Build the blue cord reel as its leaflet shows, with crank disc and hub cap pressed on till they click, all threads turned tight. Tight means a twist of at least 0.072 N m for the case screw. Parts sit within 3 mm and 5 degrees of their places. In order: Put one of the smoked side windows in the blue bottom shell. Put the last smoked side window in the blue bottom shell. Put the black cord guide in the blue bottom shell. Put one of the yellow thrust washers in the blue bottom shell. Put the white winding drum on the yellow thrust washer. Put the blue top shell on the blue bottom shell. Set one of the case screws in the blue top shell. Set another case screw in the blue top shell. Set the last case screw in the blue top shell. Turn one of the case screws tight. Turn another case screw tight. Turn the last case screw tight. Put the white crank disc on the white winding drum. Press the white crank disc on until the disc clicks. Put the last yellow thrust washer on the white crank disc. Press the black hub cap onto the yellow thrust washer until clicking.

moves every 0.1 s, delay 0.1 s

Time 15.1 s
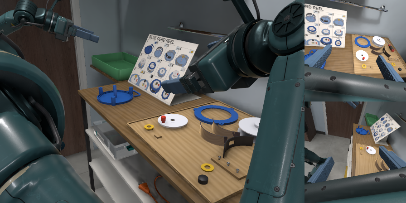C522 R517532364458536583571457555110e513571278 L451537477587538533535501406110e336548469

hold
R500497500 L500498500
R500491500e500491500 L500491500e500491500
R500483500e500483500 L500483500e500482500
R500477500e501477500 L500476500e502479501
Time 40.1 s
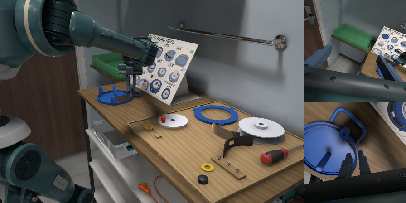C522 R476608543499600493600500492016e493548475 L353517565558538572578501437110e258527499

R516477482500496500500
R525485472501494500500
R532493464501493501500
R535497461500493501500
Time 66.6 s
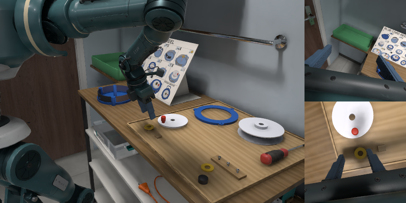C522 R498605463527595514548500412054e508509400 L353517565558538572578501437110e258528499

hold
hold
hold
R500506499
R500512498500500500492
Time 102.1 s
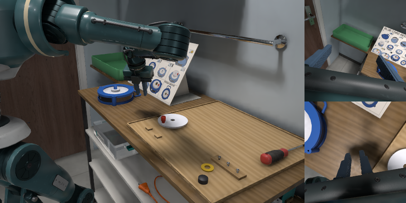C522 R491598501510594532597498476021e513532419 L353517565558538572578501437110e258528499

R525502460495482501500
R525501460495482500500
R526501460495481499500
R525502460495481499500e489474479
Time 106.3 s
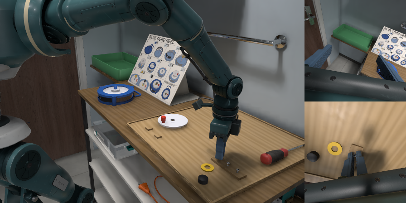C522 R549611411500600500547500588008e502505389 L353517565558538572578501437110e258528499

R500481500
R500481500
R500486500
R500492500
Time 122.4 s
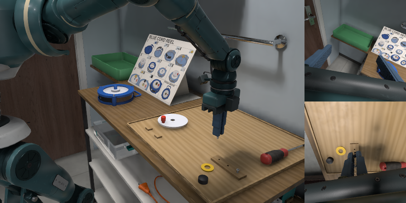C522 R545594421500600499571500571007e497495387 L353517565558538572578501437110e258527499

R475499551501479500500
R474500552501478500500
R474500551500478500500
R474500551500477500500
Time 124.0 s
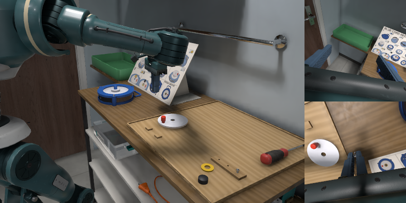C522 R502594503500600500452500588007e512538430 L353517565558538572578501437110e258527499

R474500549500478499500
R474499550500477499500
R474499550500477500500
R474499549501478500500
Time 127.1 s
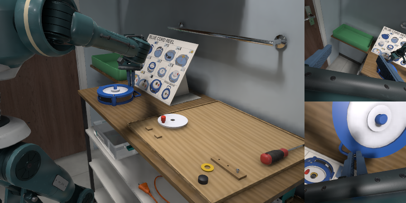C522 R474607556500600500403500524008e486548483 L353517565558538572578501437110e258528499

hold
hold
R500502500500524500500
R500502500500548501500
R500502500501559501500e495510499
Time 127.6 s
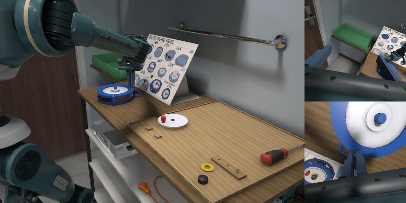C522 R474607556500600500406500535007e485549483 L353517565558538572578501437110e258528499

R500502500501560501500
R500502500501560501500
R500502500501560501500
R500502500501560501500
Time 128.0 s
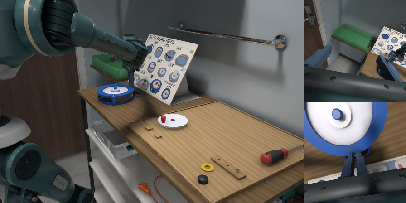C522 R474607556500600500465500594007e484552483 L353517565558538572578501437110e258527499

R500502500501560501500
R500502500501560502500
R500502500501561502500e494510500
R500502500500560501500
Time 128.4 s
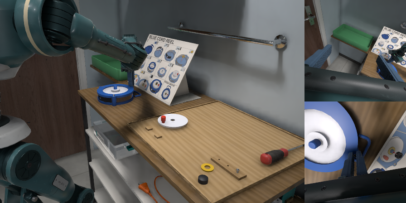C522 R475607556500600500549500587007e482554482 L353517565558538572578501437110e258527499

R500502500500560501500
R500501500501560501500
R500501500501560501500e492510500
R500501500500560501500
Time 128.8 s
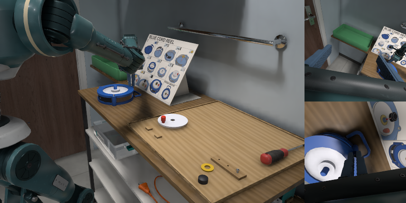C522 R475607556500600500598500519007e480557482 L353517565558538572578501437110e258527499

R500501500500560501500
R500501500500559501500e497503500
R500501500501560501500e501500499
R500501500501559501500
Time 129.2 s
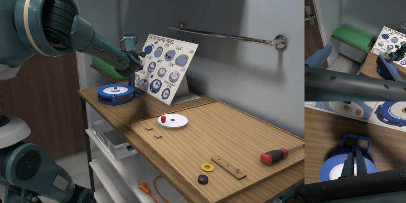C522 R475607556500600500578500438007e477560482 L353517565558538572578501437110e258527499

R500501499501559501500e501501499
R500501499500559501500
R500501499500559501500e501499500
R500501500501559501500
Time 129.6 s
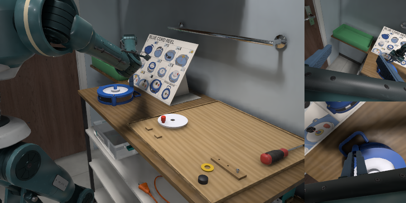C522 R475607556500600500503500400007e477561482 L353517565558538572578501437110e258527499

R500501500501555501500
R499501500500535501500
R499501500500514500500
hold
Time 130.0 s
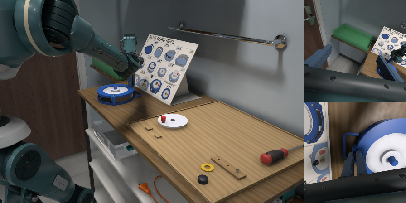C522 R475607556500600500435500424007e476562482 L353517565558538572578501437110e258527499

hold
R500501500500500500511
hold
hold
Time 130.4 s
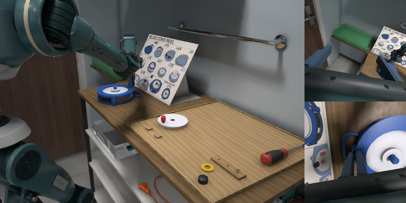C522 R475608556500600500434500425016e476562482 L353517565558538572578501437110e258527499

hold
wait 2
R500491500e507493500
R502483497500498500503e513489498
R507479488500493500500e519492490
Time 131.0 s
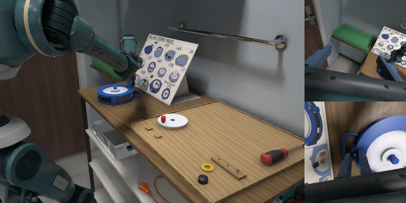C522 R475607556500600500434500425018e476561482 L353517565558538572578501437110e258527499

R512482477500486501500
R519488465500481501500
R523495456499477500500
R525499452499475500500
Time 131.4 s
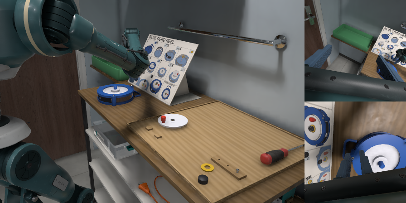C522 R479599547500600501449500414021e486559475 L353517565558538572578501437110e258527499

R525500452499474500500
R525501452500474500500
R526502451500474500500
R526502451499474500500
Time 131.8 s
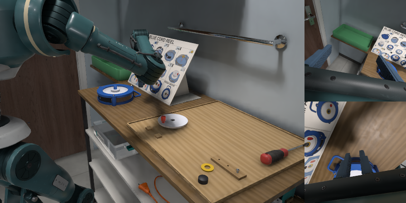C522 R490598527500600501484501401021e499559455 L353517565558538572578501437110e258527499

R526501451499474500500
R525501452500474500500
R525501452500474500500
R526501451500474500500
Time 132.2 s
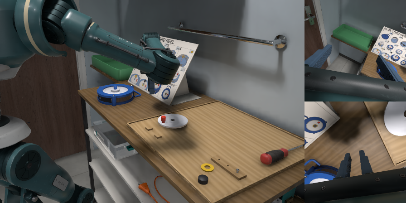C522 R501599506500600501522500403021e508550432 L353517565558538572578501437110e258527499

R526501450500474500500
R525501450499474500500
R525500451499473499500
R526500451500473499500
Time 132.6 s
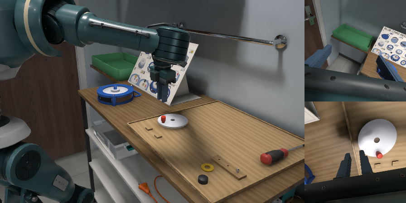C522 R511599486500600500557500418021e512529413 L353517565558538572578501437110e258527499

R526500451500474500500
R526500451500474500500e487450488
R526500451500473499500e486463487
R525500451500473499500
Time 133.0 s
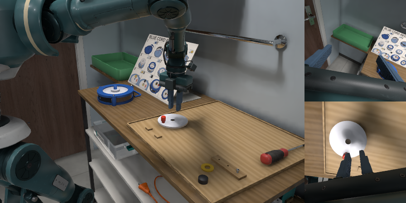C522 R523599463500600500586500449021e507498404 L353517565558538572578501437110e258527499

R525500450499473500500
R525501452499473500500
R525501452499473499500
R525501452499473499500
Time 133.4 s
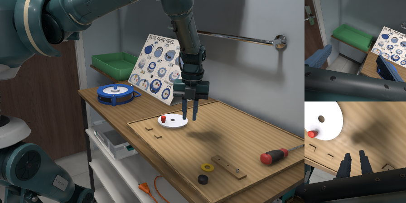C522 R533599445500600500598500481021e503493400 L353517565558538572578501437110e258527499

R524500452499473500500
R525500452499473500500e493506482
R525501451499472500500e493509482 Le501502501
R525501452499473500500e495511485
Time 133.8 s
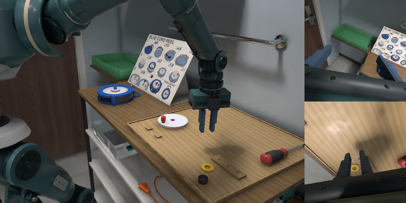C522 R543599425500600500598500519021e500493393 L353517565558538572578501437110e258527499

R524502452499475500500e497513488
R523507456499480500500e500516492
R520513462499485500500
R515514473499491499500
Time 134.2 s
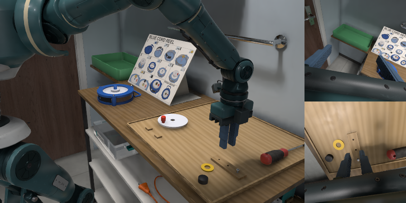C522 R553600405499600500586500551021e499499388 L353517565558538572578501437110e258528499

R509512483
R504507491
hold
hold
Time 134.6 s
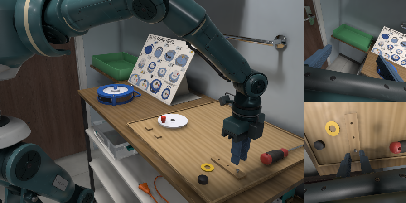C522 R558605397500600500582500558021e501504388 L353517565558538572578501437110e258528499

hold
hold
R500508500
R501516500500500500497
R501519501
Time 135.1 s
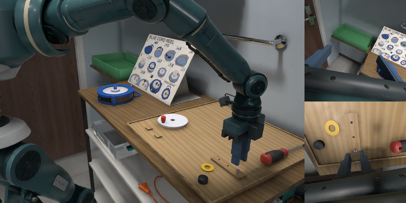C522 R558606396500600500582500558021e501504389 L353517565558538572578501437110e258528499

R501516501
R500509500
hold
hold
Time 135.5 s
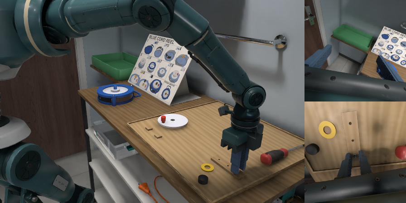C522 R558613396500600500582500557018e503508391 L353517565558538572578501437110e258528499

R500500500500500500482
hold
hold
hold
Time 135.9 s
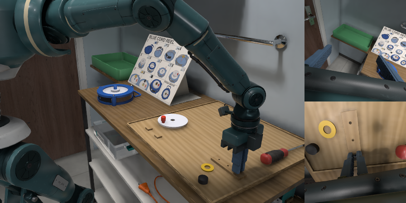C522 R558613396500600500582500557008e503508391 L353517565558538572578501437110e258528499

hold
hold
R500495500
R500489500
R500482500
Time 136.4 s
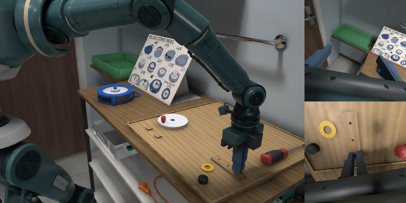C522 R558611397500600500582500558008e503508391 L353517565558538572578501437110e258528499

R500479500
R499481500
R500485499
R500492500
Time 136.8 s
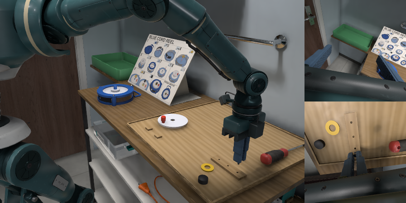C522 R558602397500600500582500558008e500502388 L353517565558538572578501437110e258528499

R500497500
R500500500
hold
hold
R497495505500497500500
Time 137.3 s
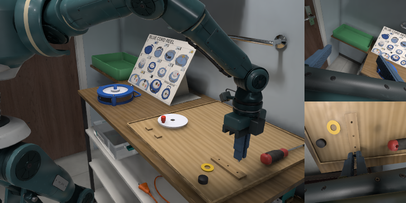C522 R558602397500600500582500558008e500502388 L353517565558538572578501437110e258528499

R492489511500492500500
R484484520500486500500
R477483530501481501500
R471487538501480501500
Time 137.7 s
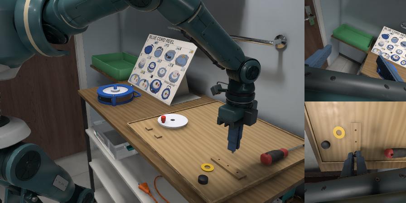C522 R553597403501600500572500569008e498498387 L353517565558538572578501437110e258528499

R468492542501481501500e493487498
R467496544500481500500e497491501
R468498545500481500500
R467500545501480500500
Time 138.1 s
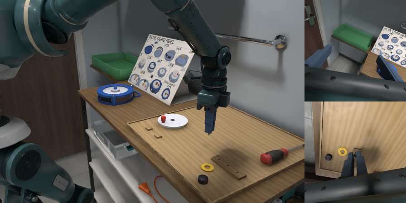C522 R540594420500600500549500587008e495492386 L353517565558538572578501437110e258528499

R466500545501480501500
R466500544501480501500
R467500544501480500500
R467500544501479500500
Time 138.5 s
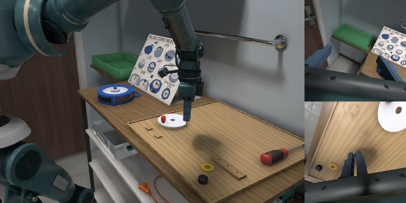C522 R526594439500600500522500598008e497491389 L353517565558538572578501437110e258528499

R467499544500480500500
R467500544500480500500
R466500545501480500500
R466500544501480500500
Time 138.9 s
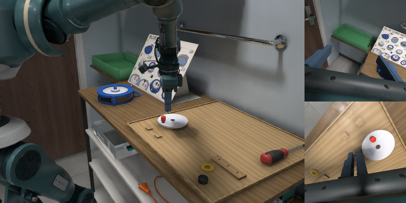C522 R512594457500600500491500600008e502497395 L353517565558538572578501437110e258528499

R466499544501480500500
R467499544500479500500
R467499545500479500500
R467500545501480500500
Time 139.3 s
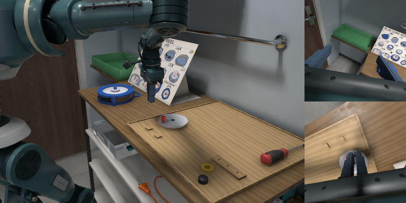C522 R497594475500600500462500592008e510513405 L353517565558538572578501437110e258528499

R466500545501480500500
R466500544500480500500
R466499544500479500500
R466499544500479499500
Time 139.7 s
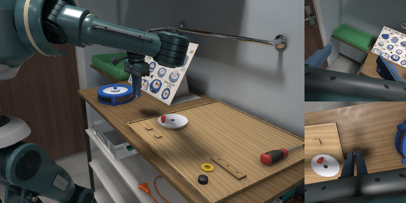C522 R483594494500600500436500577008e512537422 L353517565558538572578501437110e258528499

R465499544500479499500
R465500544501480499500
R466500543501480500500
R467499543500480500500
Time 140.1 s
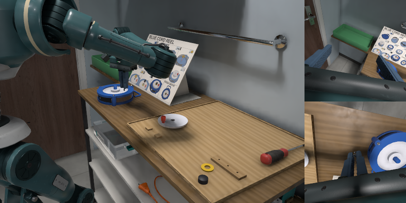C522 R469594512500600500416500554008e506551446 L353517565558538572578501437110e258528499

R467499543500479499500
R466500543501479499500
R466500543501479500500
R467499543501480500500
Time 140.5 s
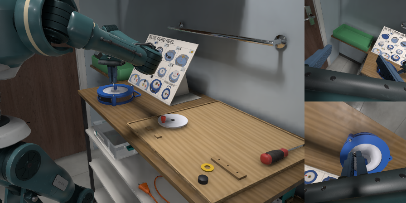C522 R453594533500600500403500523008e492553472 L353517565558538572578501437110e258528499

R467499543501480500500
R468500542501480499500
R471502538501482499500
R479510528501487500500
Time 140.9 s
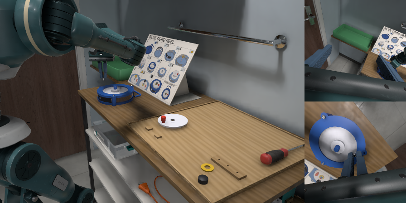C522 R441594548500600500400500497008e482551485 L353517565558538572578501437110e258528499

R487518517501492500500
R495522508501496500500
R499520502
R500512500
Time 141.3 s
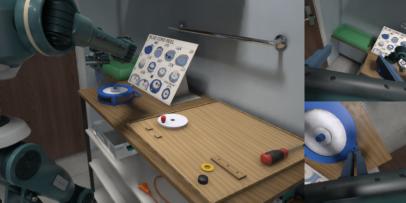C522 R436602555500600501401500487008e473551491 L353517565558538572578501437110e258528499

R500504500
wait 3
R501502498499500500500
R502504497
R502504498
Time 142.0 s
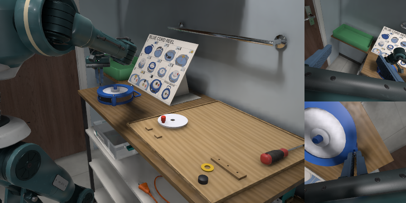C522 R436603555500600500401500487008e473552490 L353517565558538572578501437110e258528499

R501503499
R500504500
R500504500
R500503500
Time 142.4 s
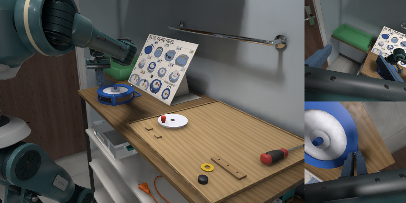C522 R437605554500600500401500487008e473552490 L353517565558538572578501437110e258528499

hold
hold
hold
R500502500
R500504500
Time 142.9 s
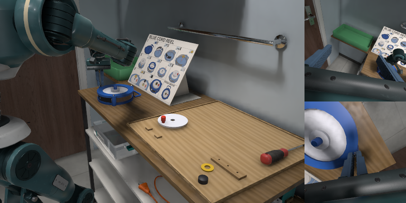C522 R437606554500600500401500487008e473552490 L353517565558538572578501437110e258528499

R500506500
R500506500
R500504500
hold
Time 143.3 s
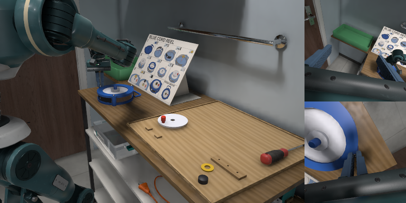C522 R437608554500600500401500487008e473553490 L353517565558538572578501437110e258528499

hold
R500502500500524500500e496508498
R500502500500548501500
R500502500500559501500
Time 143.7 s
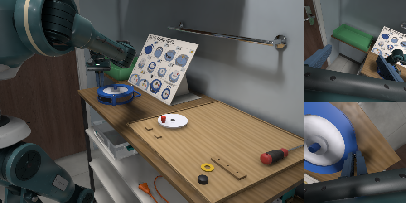C522 R437608554500600500400500509008e472554489 L353517565558538572578501437110e258528499

R500502500500560501500
R500502500500560502500e492513496
R500502500501560502500
R499502500501560501500
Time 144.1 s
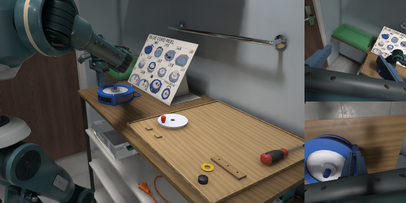C522 R437608554500600500442500581008e470558488 L353517565558538572578501437110e258528499

R499502500500560501500
R499502500500561502500
R500501500501560502500
R500501500501560501500e499502499
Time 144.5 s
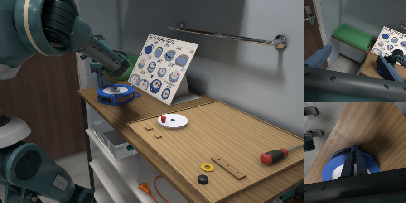C522 R437608554500600500534500594008e466563487 L353517565558538572578501437110e258528499

R500501500500560501500
R500501500500560501500e501499501
R499501500501559501500e501500500
R499501500501559501500e501500500
